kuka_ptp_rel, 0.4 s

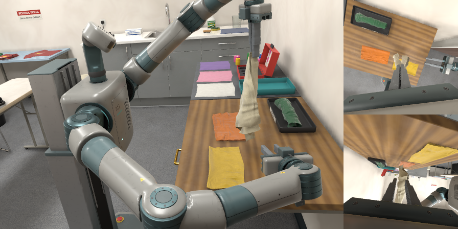R joints 83 48 -83 75 -21 72 -85, 667 -167 978, -13 96 -26, -99 -13 1, 30. L joints 130 8 -96 54 121 -110 -105, 636 46 1243, 4 0 -100, 43 -90 2, 2. Torso joints 574. Base. Camera 500 -989 1497, -16 89 -42, 99 13 -9

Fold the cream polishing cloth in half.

R: PTP_REL {A1 0.21, A2 0.65, A3 0.13, A4 1.02, A5 0.18, A6 1.81, A7 -0.39}
L: PTP_REL {A1 1.40, A2 1.08, A3 -0.50, A4 3.77, A5 2.27, A6 1.06, A7 -10.53}
L: GRIP(5.1)
